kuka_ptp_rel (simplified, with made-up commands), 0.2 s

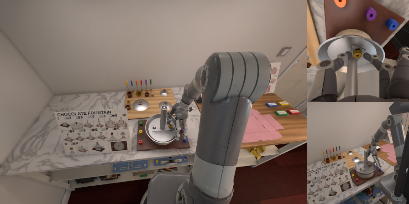R joints -6 21 -11 119 8 67 115, 464 57 116, -19 33 -93, -91 -41 4, 32, tips 0 -29 176, 30 118 162, 0 27 178, -30 121 160. Torso joints 771. Base. Camera 21 160 782, 70 3 -71, 4 -100 0

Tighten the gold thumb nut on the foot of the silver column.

PTP_REL {A1 0.07, A2 1.05, A3 1.18, A4 -1.90, A5 -3.58, A6 2.36, A7 -5.05}
GRIP(33.4)
SET_ring({ring_x 0.0, ring_y 0.7, ring_z -1.0})
